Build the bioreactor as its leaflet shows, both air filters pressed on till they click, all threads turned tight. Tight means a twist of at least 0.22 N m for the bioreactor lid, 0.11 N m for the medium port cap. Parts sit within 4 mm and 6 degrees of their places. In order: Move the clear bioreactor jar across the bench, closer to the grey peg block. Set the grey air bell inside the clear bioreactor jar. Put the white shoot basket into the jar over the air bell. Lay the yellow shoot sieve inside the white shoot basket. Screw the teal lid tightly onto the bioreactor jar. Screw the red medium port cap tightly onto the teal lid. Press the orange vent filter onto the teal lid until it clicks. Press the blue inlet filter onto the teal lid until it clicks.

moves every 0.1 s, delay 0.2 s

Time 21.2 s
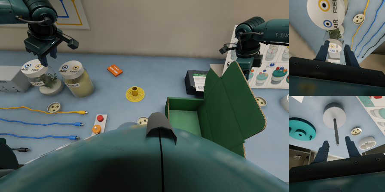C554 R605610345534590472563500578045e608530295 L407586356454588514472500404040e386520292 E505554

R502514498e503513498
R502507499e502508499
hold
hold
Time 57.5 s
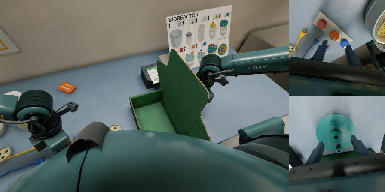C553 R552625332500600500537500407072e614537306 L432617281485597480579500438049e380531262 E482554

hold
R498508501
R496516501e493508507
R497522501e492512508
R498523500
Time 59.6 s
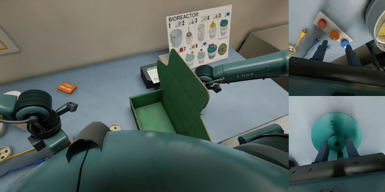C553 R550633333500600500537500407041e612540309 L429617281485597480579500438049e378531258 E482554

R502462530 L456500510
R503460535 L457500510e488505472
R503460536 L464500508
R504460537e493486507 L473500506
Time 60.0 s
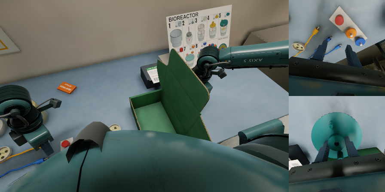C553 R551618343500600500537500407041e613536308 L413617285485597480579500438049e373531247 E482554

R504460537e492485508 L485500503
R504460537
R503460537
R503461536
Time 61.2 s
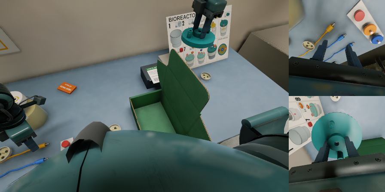C553 R555570386500600500537500407041e593521323 L403617287485597481579500438049e371532243 E482554

hold
hold
hold
hold
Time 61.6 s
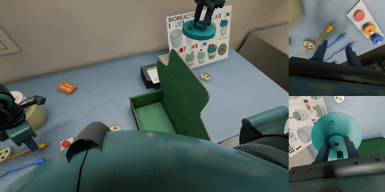C553 R555567389500600500537500407041e591521323 L403617287485597481579500438049e371532243 E482554

B496503507
B490507518
B483513532
B476518544
L499500499 B469522555
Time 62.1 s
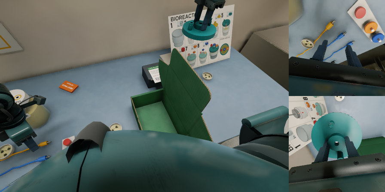C553 R555568389500600500537500407041e589521323 L403617287485597480579500438049e370532239 E482554

B464525564
B460527571
B458528576
B456529580
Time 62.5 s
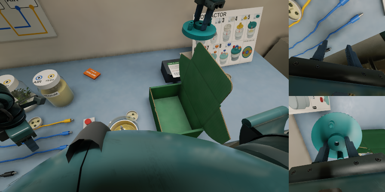C553 R555567389500600500537500407041e588521323 L403617287485597480579500438049e370532237 E482554

B456529580
B457529577
B460527572
B464525565
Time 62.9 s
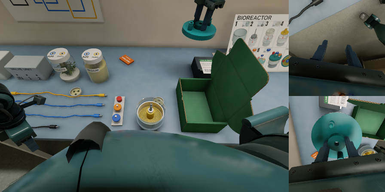C553 R555567389500600500537500407041e588521323 L403617287485597481579500438049e370532237 E482554

B469522556
B475518546
B482513533
B489508520
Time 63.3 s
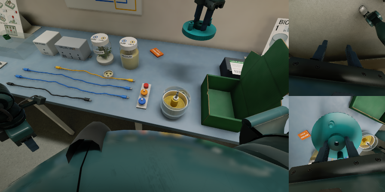C553 R555567389501600500537500407041e590521324 L403617287485597481579500438049e371532240 E482554

hold
hold
hold
hold
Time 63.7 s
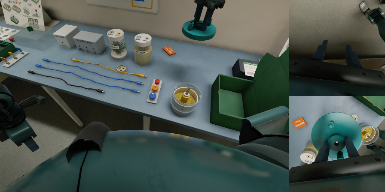C553 R555567389500600500537500407041e592521324 L403617287485597481579500438049e372532244 E482554

hold
hold
hold
R494507497500487500500 L514502505501500498540
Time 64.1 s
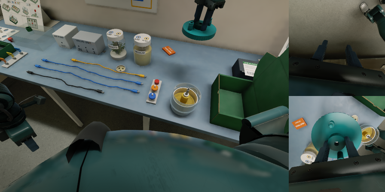C553 R555567389500600500537500407041e591521323 L403617287485597481579500438049e372532243 E482554

R488512493500473500500 L530504509503501496540
R486515493500465500500 L545505514505502493540
R488513494500463500500 L553504517506502490540
R489511494500463500500 L556503519508502488540e511504525
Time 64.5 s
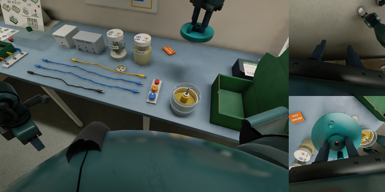C553 R552571387500600500559500419041e592522323 L411618290488598483578499437065e374533249 E482554

R490510494500463500500 L557504519509503487500
R490510495500462500500 L558503519511503485500
R491510495499462500500 L558503520512504484500
R491508496500462500500 L558502520513504483500
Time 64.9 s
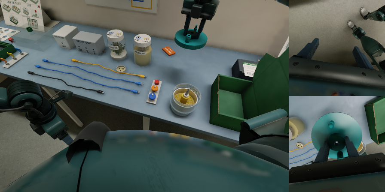C553 R548576385500600500592500460041e592525324 L434621298504600495575493434101e378538259 E482554

R492508496500462500500 L559502520513504483500e512516517
R492509495500463500500 L558502520514503483500e512517516
R492509495500462500500 L559501520515504482500e513523514
R492508496500462500500 L558500520516504482500e515526513
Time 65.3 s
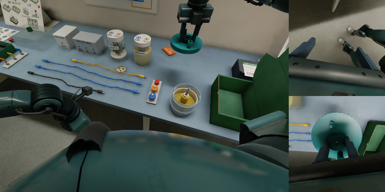C553 R544580383500600500599500514041e592527324 L459621306527596512569489428110e383544266 E482554

R492508496499463500500 L557500520516503482500
R491508496499462500500 L557499520516503483500
R491508495500462500500e498500501 L556499520515503484500
R491508495500462501500 L557499520515503484500
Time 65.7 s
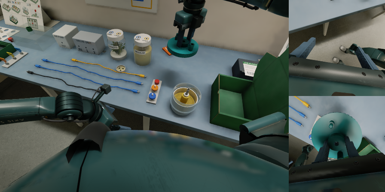C553 R541583381500600500578500563041e591528325 L483621314550581529562489422110e390556271 E482554

R492509495500462501500 L556500520515502485500e531546503
R492510495500463500500 L555501519515501486500e535548499
R491510495500462500500 L555504519514501487500e540554491
R489511495500462500500 L551513518513501488500e545559481
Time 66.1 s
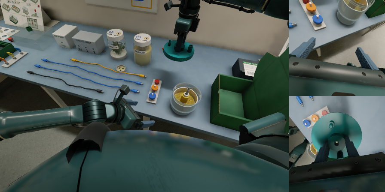C553 R537587379500600500533500594041e590529325 L506621322567561541556493418110e403574274 E482554

R488512494500462500500 L545522516512500490500e548555475
R487513493500464500500 L534528512509500493500e543543476
R487513492500468500500 L522526508506500495500e533528481
R491509495500480500500 L510518504
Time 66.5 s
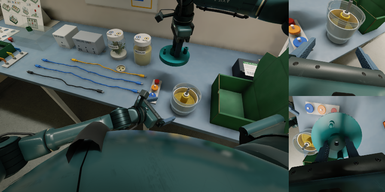C553 R533592377500600500480500598041e588531326 L527627329577542549554498416110e421595266 E482554

hold
hold
R500500500
hold
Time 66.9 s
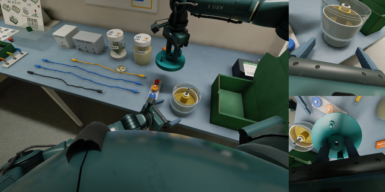C553 R530595375500600500457500590041e587532327 L531633331578537550554500416110e426598264 E482554

hold
L508503506
L516505511e520502505
L522506514e528503506
L522507514e528500508
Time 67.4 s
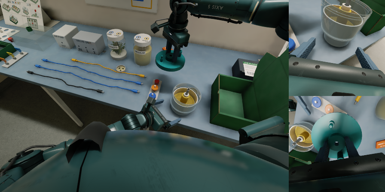C553 R530595375500600500457500590041e588532327 L533633332578537550554500416110e430598265 E482554

L519506513
L515506510
L512505508
L511504506
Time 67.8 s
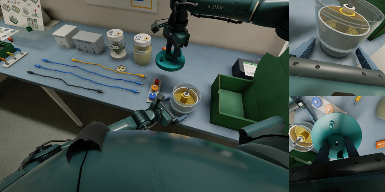C553 R530595375500600500457500590041e587532327 L542636338578538550554500416110e440597269 E482554

L507502504
hold
hold
L499500500500500500460
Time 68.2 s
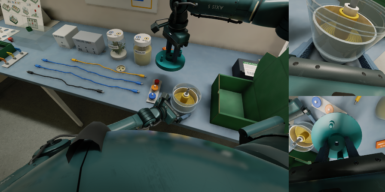C553 R530595375500600500457500590041e587532327 L545637340578538550554500416110e444596271 E482554

L499501500500500500460
L500500500500500500460
L500500500500500500460
L500500500500500500490
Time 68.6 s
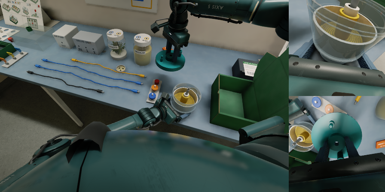C553 R530595375500600500457500590041e587532327 L545637340578537550554500416097e443596271 E482554

L500500500500500500490
L500500500500500500490
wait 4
Re499494500
Re499487499
Re496482500
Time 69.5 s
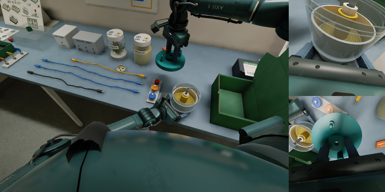C553 R530595375500600500457500590041e587531327 L545637340578537550554500416097e444596271 E482554

R500499500e494479500
Re494478499
Re493479499
Re491478499
